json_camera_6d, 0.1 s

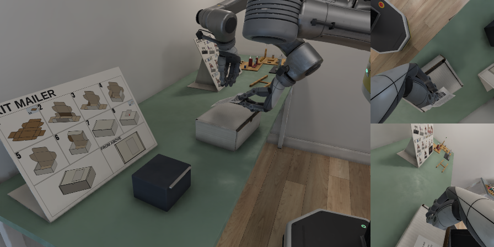R 148 -157 1039, -10 95 29, 56 -18 81, 0, tips 18 46 134, 25 55 136, 6 53 135, -11 55 131. L 198 -81 935, -80 -3 60, -20 -93 -31, 0, tips 17 -43 134, 25 -55 135, 7 -55 135, -11 -51 132. Base. Camera 1282, 0 -89 -45
{"right": {"position": [0.148, -0.157, 1.039], "rotation": [-0.821, -0.246, 0.515, 0.561, -0.185, 0.807], "gripper": 0.000, "thumb": [0.018, 0.046, 0.134], "index": [0.025, 0.055, 0.136], "middle": [0.006, 0.053, 0.135], "ring": [-0.011, 0.055, 0.131]}, "left": {"position": [0.198, -0.081, 0.935], "rotation": [-0.563, 0.371, -0.738, -0.203, -0.928, -0.311], "gripper": 0.000, "thumb": [0.017, -0.043, 0.134], "index": [0.025, -0.055, 0.135], "middle": [0.007, -0.055, 0.135], "ring": [-0.011, -0.051, 0.132]}, "base": [0.000, 0.000, 0.000]}

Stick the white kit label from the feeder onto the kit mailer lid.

{"right": {"position": [0.137, -0.149, 1.020], "rotation": [-0.824, -0.247, 0.510, 0.556, -0.174, 0.813], "gripper": 0.000, "thumb": [0.018, 0.057, 0.129], "index": [0.023, 0.047, 0.132], "middle": [0.006, 0.051, 0.133], "ring": [-0.011, 0.056, 0.131]}, "left": {"position": [0.211, -0.097, 0.975], "rotation": [-0.566, 0.372, -0.736, -0.203, -0.928, -0.313], "gripper": 0.000, "thumb": [0.016, -0.056, 0.129], "index": [0.023, -0.047, 0.133], "middle": [0.006, -0.050, 0.133], "ring": [-0.011, -0.051, 0.132]}, "base": [0.000, 0.000, 0.000]}
